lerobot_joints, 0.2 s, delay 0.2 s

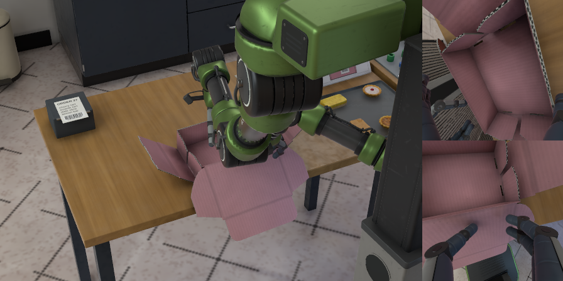R joints -33 -5 109 7 -70 123, 472 -25 877, 37 -27 -89, -20 -96 21, 48, tips 0 -35 146, 12 31 146, -12 30 147. L joints -17 30 67 10 -79 167, 601 40 883, -35 11 -93, 79 -51 -35, 126, tips 0 105 125, 12 -101 129, -12 -103 129. Torso joints 676. Base. Camera -667 764 2009, 69 -38 -62, -49 -87 -1
{"right_j1.pos": -32.7, "right_j2.pos": -4.7, "right_j3.pos": 109.2, "right_j4.pos": 7.4, "right_j5.pos": -69.6, "right_j6.pos": 122.9, "right_grip.pos": 38, "right_thumb_x.pos": 0.0, "right_thumb_y.pos": -34.8, "right_thumb_z.pos": 145.9, "right_index_x.pos": 11.5, "right_index_y.pos": 30.7, "right_index_z.pos": 146.4, "right_middle_x.pos": -11.5, "right_middle_y.pos": 30.3, "right_middle_z.pos": 146.7, "left_j1.pos": -17.3, "left_j2.pos": 30.3, "left_j3.pos": 66.6, "left_j4.pos": 9.6, "left_j5.pos": -79.1, "left_j6.pos": 166.9, "left_grip.pos": 100, "left_thumb_x.pos": 0.0, "left_thumb_y.pos": 105.2, "left_thumb_z.pos": 124.8, "left_index_x.pos": 11.5, "left_index_y.pos": -101.0, "left_index_z.pos": 129.4, "left_middle_x.pos": -11.5, "left_middle_y.pos": -102.7, "left_middle_z.pos": 128.6, "t1.pos": 676.0, "forward.pos": 0.0, "left.pos": 0.0, "turn_left.pos": 0.0}

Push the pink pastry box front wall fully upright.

{"right_j1.pos": -32.2, "right_j2.pos": -4.6, "right_j3.pos": 108.7, "right_j4.pos": 7.6, "right_j5.pos": -69.4, "right_j6.pos": 121.8, "right_grip.pos": 37, "right_thumb_x.pos": 0.0, "right_thumb_y.pos": -33.8, "right_thumb_z.pos": 145.9, "right_index_x.pos": 11.5, "right_index_y.pos": 30.3, "right_index_z.pos": 146.4, "right_middle_x.pos": -11.5, "right_middle_y.pos": 31.0, "right_middle_z.pos": 146.9, "left_j1.pos": -17.5, "left_j2.pos": 24.2, "left_j3.pos": 76.2, "left_j4.pos": 10.6, "left_j5.pos": -79.3, "left_j6.pos": 167.2, "left_grip.pos": 100, "left_thumb_x.pos": 0.0, "left_thumb_y.pos": 101.1, "left_thumb_z.pos": 127.9, "left_index_x.pos": 11.5, "left_index_y.pos": -102.0, "left_index_z.pos": 128.4, "left_middle_x.pos": -11.5, "left_middle_y.pos": -102.6, "left_middle_z.pos": 128.7, "t1.pos": 675.9, "forward.pos": 0.0, "left.pos": -0.1, "turn_left.pos": 0.0}
